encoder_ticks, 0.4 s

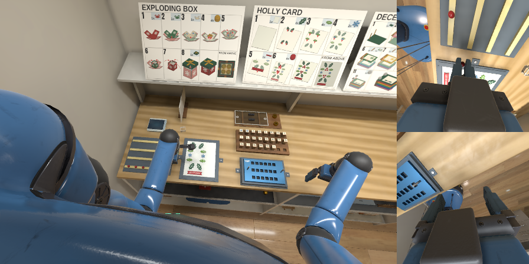R joints 19 18 79 0 -97 -19, 521 -367 117, 0 0 -100, 0 -100 0, 94. L joints 11 -5 96 -1 -90 96, 395 281 49, 0 1 -100, 95 30 0, 10. Torso joints 814. Base. Head 23 58. Camera 94 27 919, 49 21 -85, 39 -92 0
2264,2252,2948,2048,944,1832,94,2178,1988,3138,2042,1019,3141,10,814,0,0,2048,2308,2707

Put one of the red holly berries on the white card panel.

2264,2252,2948,2048,944,1832,94,2076,2096,3012,2047,1036,3243,6,814,0,0,2048,2307,2707
